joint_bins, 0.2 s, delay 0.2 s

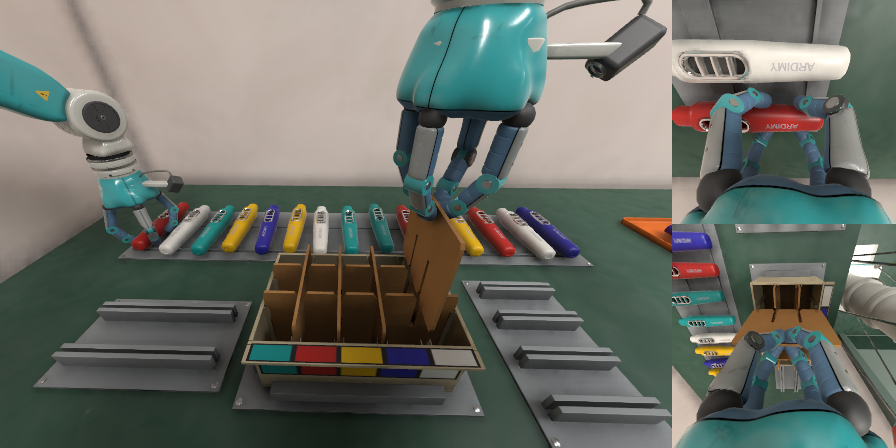R joints 87 40 -76 119 89 -87 -36, 348 -86 197, 3 -2 -100, -68 73 -4, 1, tips 0 -6 123, 7 0 123, 0 9 122, -9 0 123. L joints 80 50 -110 66 -71 53 -111, 545 361 21, 1 0 -100, -73 -69 -1, 35, tips 0 23 122, 27 0 122, 0 -25 122, -24 0 122. Torso joints 441. Base. Head 0 34. Camera 166 0 298, 83 0 -56, 0 -100 0

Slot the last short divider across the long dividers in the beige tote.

115 122 116 123 108 136 128 0 128 128 128 128 128 128 128 128 128 128 128 128 128 128 128 128 128 128 128 42 128 128 128 128 128 128 128 128 128 128 128 128 128 128 128 128 128 128
